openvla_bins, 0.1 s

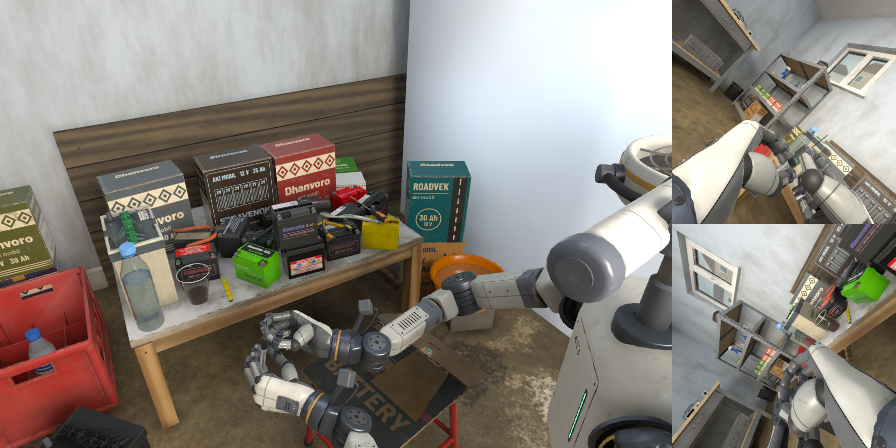R -143 212 845, -87 12 -48, -48 -43 77, 0, tips 18 38 105, 20 52 107, 7 45 63, -10 43 56, -22 42 51. L -139 248 862, -37 -47 80, 91 -2 41, 10, tips 16 -35 124, 23 -60 125, 10 -59 125, -10 -43 56, -22 -42 51. Camera 1107, -3 -86 -51

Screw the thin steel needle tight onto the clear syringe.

128 128 128 128 128 128 1 128 128 128 128 128 128 128 128 128 128 128 128 128 128 128 127 128 127 128 128 128 0 128 128 128 128 128 128 128 128 128 128 128 128 128 128 128
